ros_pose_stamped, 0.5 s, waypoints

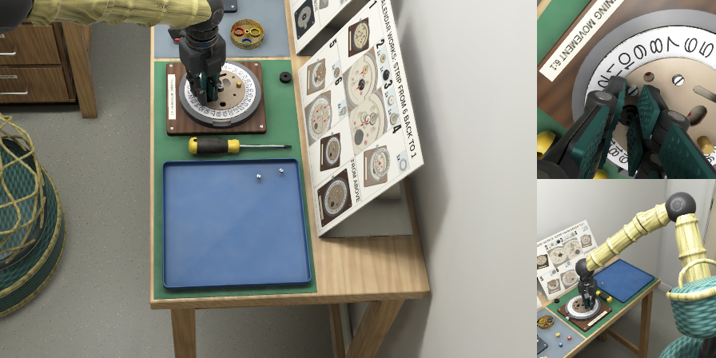R 673 -272 57, 1 -6 -100, 94 33 -1, 14. Camera 477 -1299 1396, 18 50 -85, 97 -23 7
pose: {position: {x: 0.6733, y: -0.2725, z: 0.0569}, orientation: {x: 0.578, y: 0.815, z: -0.021, w: 0.024}}
gripper: {position: 0.0140}

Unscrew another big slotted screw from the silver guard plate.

pose: {position: {x: 0.6584, y: -0.2693, z: 0.0587}, orientation: {x: 0.893, y: 0.448, z: -0.035, w: 0.011}}
gripper: {position: 0.0170}
